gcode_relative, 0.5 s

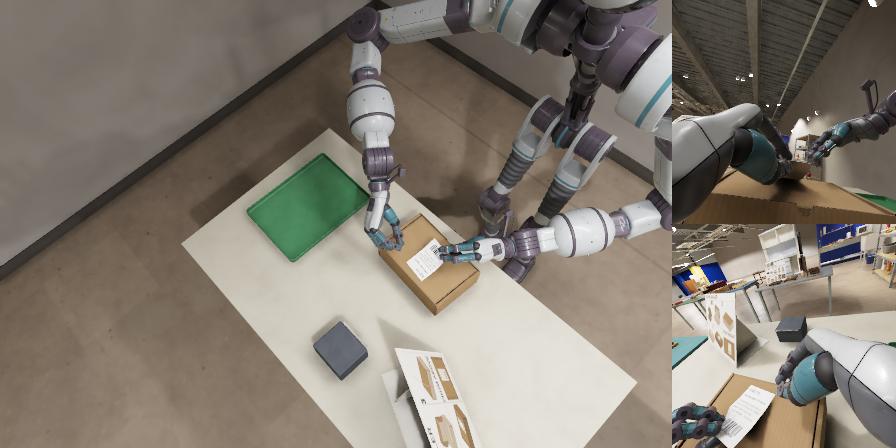R 620 -96 929, -8 71 -70, 100 5 -7, 0, tips 21 52 153, 30 67 155, 6 64 154. L 529 16 907, 66 -70 -27, -59 -26 -77, 0, tips 22 -50 153, 30 -67 154, 6 -67 154. Base. Camera 1093 352 2291, -25 -41 -88, -74 67 -10

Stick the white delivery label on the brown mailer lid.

T1 G91 G1 X-10.6 Y46.2 Z-10.8 A0.1 B-0.2 C-0.2 S0.0
